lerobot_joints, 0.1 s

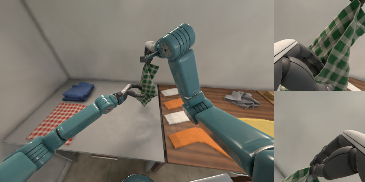R joints 61 12 -26 117 10 -105 29, 561 -131 1207, 42 2 -91, 90 5 42, 0, tips 15 43 125, 22 52 126, 4 46 125. L joints 48 20 -60 97 35 -23 86, 513 -105 1043, -5 -95 -31, -99 8 -9, 32, tips 15 -24 125, 21 -70 125, 4 -70 125. Torso joints 350. Base. Head -9 43. Camera 136 -13 1411, 72 -11 -68, -15 -99 0
{"right_j1.pos": 61.2, "right_j2.pos": 11.6, "right_j3.pos": -26.1, "right_j4.pos": 116.9, "right_j5.pos": 10.4, "right_j6.pos": -104.5, "right_j7.pos": 28.7, "right_grip.pos": 0, "right_thumb_x.pos": 15.3, "right_thumb_y.pos": 42.6, "right_thumb_z.pos": 124.8, "right_index_x.pos": 21.7, "right_index_y.pos": 52.2, "right_index_z.pos": 125.9, "right_middle_x.pos": 3.7, "right_middle_y.pos": 45.7, "right_middle_z.pos": 124.5, "left_j1.pos": 48.2, "left_j2.pos": 20.2, "left_j3.pos": -60.0, "left_j4.pos": 96.6, "left_j5.pos": 35.4, "left_j6.pos": -23.2, "left_j7.pos": 86.3, "left_grip.pos": 33, "left_thumb_x.pos": 15.0, "left_thumb_y.pos": -23.6, "left_thumb_z.pos": 124.6, "left_index_x.pos": 21.2, "left_index_y.pos": -70.1, "left_index_z.pos": 125.2, "left_middle_x.pos": 4.0, "left_middle_y.pos": -70.2, "left_middle_z.pos": 125.1, "t1.pos": 350.0, "forward.pos": 0.0, "left.pos": 0.0, "turn_left.pos": 0.0, "pan.pos": -8.6, "tilt.pos": 43.0}

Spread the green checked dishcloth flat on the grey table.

{"right_j1.pos": 61.2, "right_j2.pos": 11.6, "right_j3.pos": -26.1, "right_j4.pos": 116.9, "right_j5.pos": 10.3, "right_j6.pos": -104.5, "right_j7.pos": 28.8, "right_grip.pos": 0, "right_thumb_x.pos": 20.4, "right_thumb_y.pos": 81.2, "right_thumb_z.pos": 102.8, "right_index_x.pos": 18.2, "right_index_y.pos": 25.8, "right_index_z.pos": 111.1, "right_middle_x.pos": 5.9, "right_middle_y.pos": 34.3, "right_middle_z.pos": 116.9, "left_j1.pos": 48.1, "left_j2.pos": 19.8, "left_j3.pos": -59.9, "left_j4.pos": 96.3, "left_j5.pos": 35.1, "left_j6.pos": -23.2, "left_j7.pos": 86.2, "left_grip.pos": 33, "left_thumb_x.pos": 15.2, "left_thumb_y.pos": -23.5, "left_thumb_z.pos": 124.6, "left_index_x.pos": 21.2, "left_index_y.pos": -70.2, "left_index_z.pos": 125.1, "left_middle_x.pos": 4.0, "left_middle_y.pos": -70.3, "left_middle_z.pos": 125.0, "t1.pos": 350.0, "forward.pos": 0.0, "left.pos": 0.0, "turn_left.pos": 0.0, "pan.pos": -8.6, "tilt.pos": 43.0}
